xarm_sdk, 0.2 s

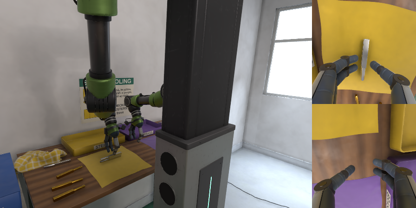R 464 -190 888, 8 1 -100, 100 0 8, 39, tips 0 -29 145, 12 28 147, -12 28 147. L 398 11 890, 0 0 -100, -100 0 0, 25, tips 0 22 145, 12 -21 146, -12 -21 146. Base. Camera -428 457 1344, 73 -66 -21, -66 -75 4
right.set_servo_cartesian([464.2, -189.5, 887.8, 175.3, -0.7, 89.9])
right.set_gripper_position(265)
right.move_thumb(0.0, -28.7, 145.3)
right.move_index(11.5, 27.9, 146.9)
right.move_middle(-11.5, 27.5, 147.0)
left.set_servo_cartesian([397.5, 11.5, 890.3, -179.8, 0.0, -89.8])
left.set_gripper_position(171)
left.move_thumb(0.0, 21.8, 145.4)
left.move_index(11.5, -20.6, 146.4)
left.move_middle(-11.5, -20.6, 146.0)
base.move(0.0, 0.0, 0.0)

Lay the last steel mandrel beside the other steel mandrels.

right.set_servo_cartesian([464.2, -189.6, 887.8, 175.3, -0.7, 89.9])
right.set_gripper_position(264)
right.move_thumb(0.0, -29.1, 146.1)
right.move_index(11.5, 28.0, 146.9)
right.move_middle(-11.5, 27.6, 146.9)
left.set_servo_cartesian([398.8, 31.5, 891.7, -178.5, 0.1, -89.8])
left.move_thumb(0.0, 22.4, 145.5)
left.move_index(11.5, -19.9, 146.0)
left.move_middle(-11.5, -19.9, 146.3)
base.move(0.2, 0.1, 0.0)
